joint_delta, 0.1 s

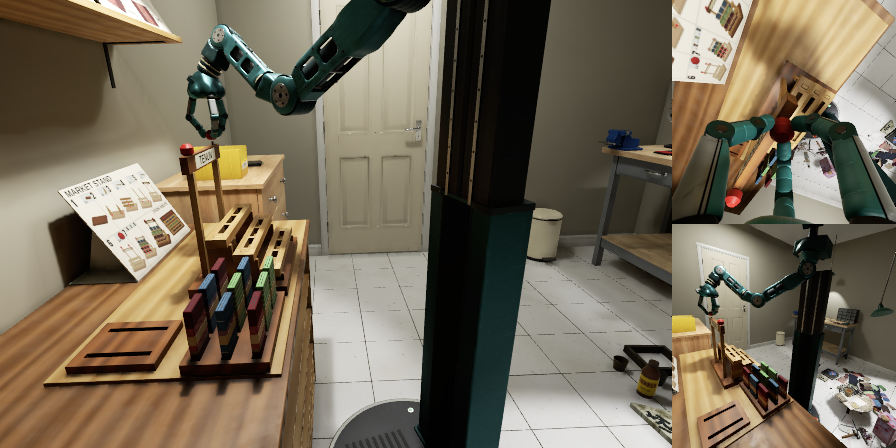R joints 53 50 80 23 -95 152, 454 -423 385, 0 0 -100, -97 26 0, 25, tips 0 -22 151, 16 9 151, -19 11 151. Torso joints 837. Base. Camera 418 712 472, -25 -91 -32, -96 28 -3

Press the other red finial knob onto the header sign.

R500497498500505498485t500512494i493495496m513488492 B500500500
